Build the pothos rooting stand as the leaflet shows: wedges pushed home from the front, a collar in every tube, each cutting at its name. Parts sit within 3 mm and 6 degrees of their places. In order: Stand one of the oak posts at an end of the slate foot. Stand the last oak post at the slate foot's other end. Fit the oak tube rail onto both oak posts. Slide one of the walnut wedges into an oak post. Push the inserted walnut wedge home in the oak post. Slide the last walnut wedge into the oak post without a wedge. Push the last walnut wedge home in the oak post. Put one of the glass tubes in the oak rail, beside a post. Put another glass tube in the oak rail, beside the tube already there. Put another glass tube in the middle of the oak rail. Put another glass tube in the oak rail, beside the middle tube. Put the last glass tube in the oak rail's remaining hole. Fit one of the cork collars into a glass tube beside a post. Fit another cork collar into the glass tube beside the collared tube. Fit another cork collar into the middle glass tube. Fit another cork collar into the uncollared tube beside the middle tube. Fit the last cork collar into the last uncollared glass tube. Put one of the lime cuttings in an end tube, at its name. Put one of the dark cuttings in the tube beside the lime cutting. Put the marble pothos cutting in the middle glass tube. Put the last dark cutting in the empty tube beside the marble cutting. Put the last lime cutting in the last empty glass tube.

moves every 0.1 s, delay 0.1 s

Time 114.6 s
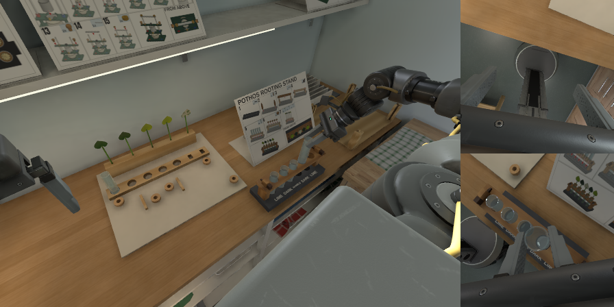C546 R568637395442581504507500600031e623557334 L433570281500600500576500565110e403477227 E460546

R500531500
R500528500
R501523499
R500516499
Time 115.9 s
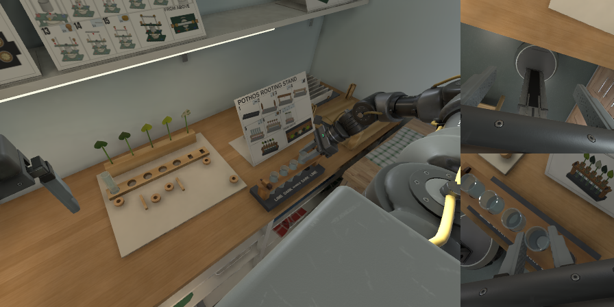C546 R568655395441581504507500600031e618558340 L433570281500600500576500565110e403477227 E460546

R499507501
R499504500
R500501500500500500513
hold
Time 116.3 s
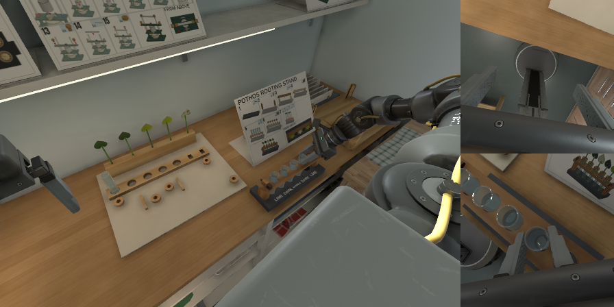C546 R568657395441581504507500600031e617558341 L433570281500600500576500565110e403477227 E460546

hold
hold
R501498500
R505488499
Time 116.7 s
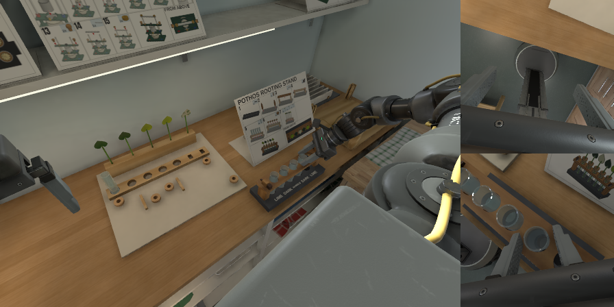C546 R568657395441581504507500600044e617558341 L433570281500600500576500565110e403477227 E460546

R508477498
R505470497500500500503
R496469495500501500500
R477469494
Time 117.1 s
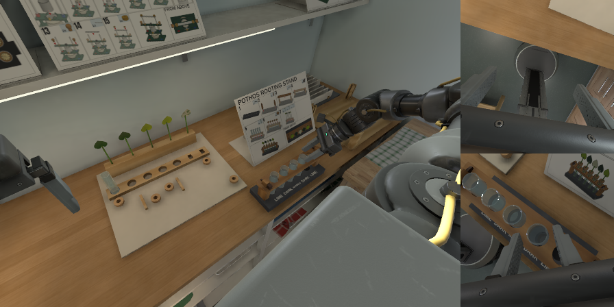C546 R570648394441581504507500600047e622557336 L433570281500600500576500565110e403477227 E460546

R460471492500502500500
R447475492
R443479491500502500500
R441483491500502500500
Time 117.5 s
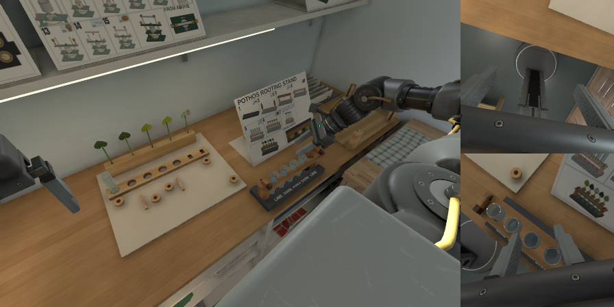C546 R555638391442581506510499600047e622556335 L433570281500600500576500565110e403477227 E460546

R441487490500503501500
R440490491
R440493491500502501500
R440496491500502500500
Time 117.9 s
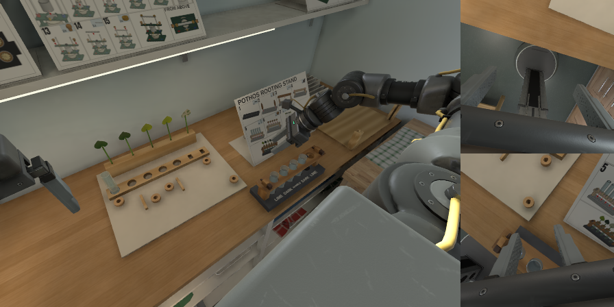C546 R531633387442581508513499599047e614555344 L433570281500600500576500565110e403477227 E460546

R439499491500503500500
R439500491500503500500
R439502492500503500500
R440503492500503500500
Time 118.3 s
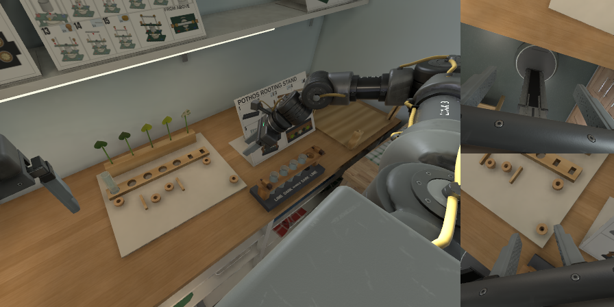C546 R507633384442581510517500599047e600555356 L433570281500600500576500565110e403477227 E460546

R440504492
R439504492500502501500
R440505493500503500500
R440503493500503500500e443501520
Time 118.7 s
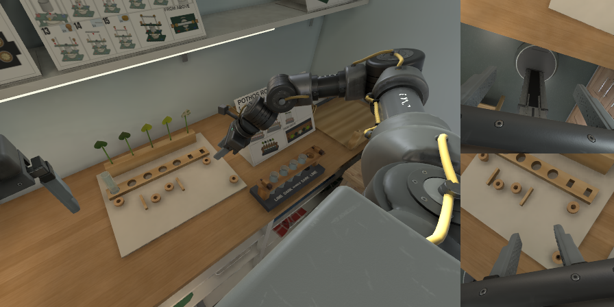C546 R480635380442581512521500598047e579557366 L433570281500600500576500565110e403477227 E460546

R440502492500503500500
R439501492501503500500
R439501492501503500500
R440501493500503500500
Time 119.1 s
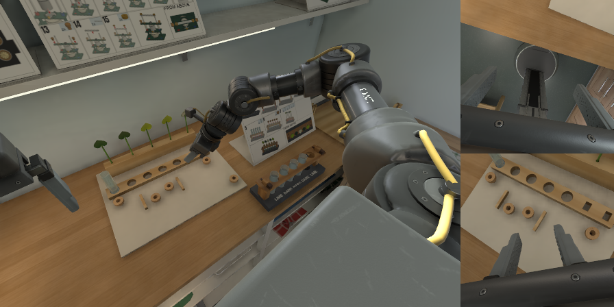C546 R459635377443581514524500597047e555558371 L433569281500600500576500565110e403477227 E460546

R440501493500503500500
R440501493500503500500
R439501492500503500500e438501492
R440502492500503500500e439501488
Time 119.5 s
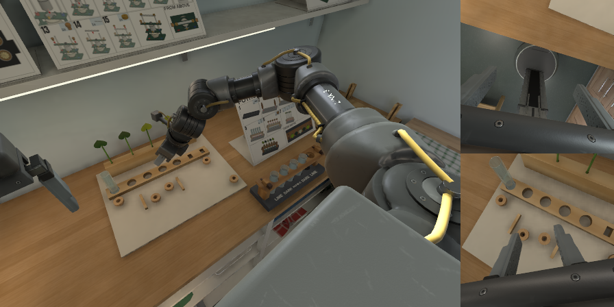C546 R435635375444581516528500596047e530559369 L433569281500600500576500565110e403477227 E460546

R440503492501503501500
R440506493
R440508493500502500500
R442513495500502500500
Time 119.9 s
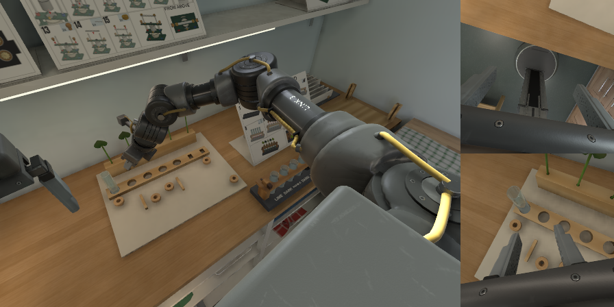C546 R411638371444581518531500595047e506562362 L433570281500600500576500565110e403477227 E460546

R446518496501502500500
R459524499
R473524501
R488517502
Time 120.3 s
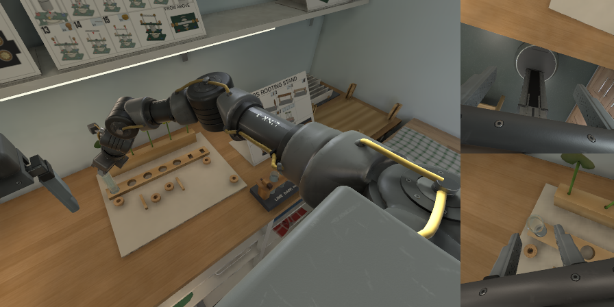C546 R391647370445581519533500594047e488569348 L434570281500600500576500565110e404477227 E460546

R497506502
hold
hold
hold
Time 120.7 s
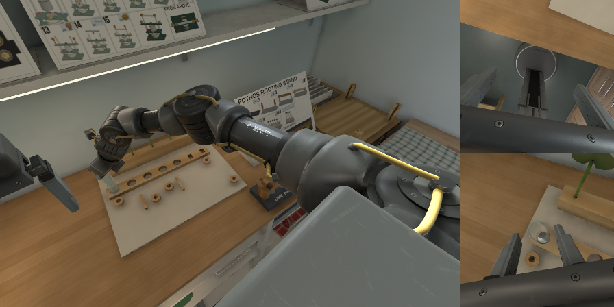C546 R390648370445581519533500594047e486570347 L433570281500600500576500565110e403477227 E460546

R497508501
R494515502
R493519503
R494516503
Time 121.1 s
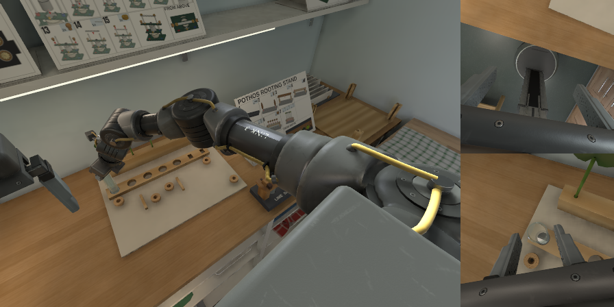C546 R389652371445581519533500594047e483574343 L433570281500600500576500565110e403477227 E460546

R496512502
R498507501
hold
hold
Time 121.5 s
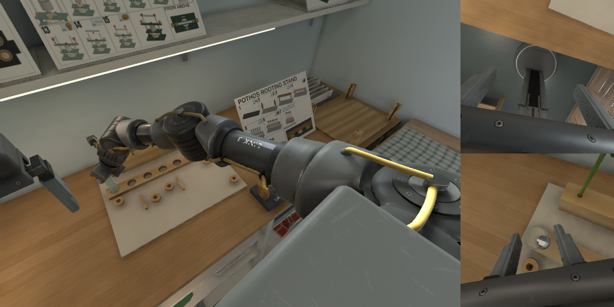C546 R387656372445581519533500594047e481576340 L433570281500600500576500565110e403477227 E460546

R500500500
R500500500500501500475
hold
hold
hold
